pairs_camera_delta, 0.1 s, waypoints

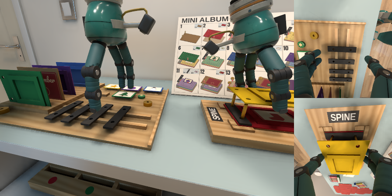R 226 -7 268, 29 93 21, 23 -28 93, 93, tips 0 -56 146, 12 53 147, -12 56 146. L -67 -16 273, 1 93 36, -25 35 -90, 110, tips 0 64 146, 12 -63 146, -12 -63 147. Base. Head 30 21. Camera 1020, 0 -93 -36

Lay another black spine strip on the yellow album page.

R: position x=-1 y=+3 z=+1 rotation rx=+0.4 ry=+0.2 rz=-0.8 grip=-15 thumb thumb_x=+0 thumb_y=+8 thumb_z=+0 index index_x=+0 index_y=-3 index_z=+0 middle middle_x=+0 middle_y=-7 middle_z=+1 | L: position x=+0 y=+0 z=+0 grip=+1 thumb thumb_x=+0 thumb_y=+0 thumb_z=+0 index index_x=+0 index_y=+0 index_z=+0 middle middle_x=+0 middle_y=+0 middle_z=+0 | base forward=+0 left=+0 turn_left=+0.0 | head pan=+0.1 tilt=-0.1
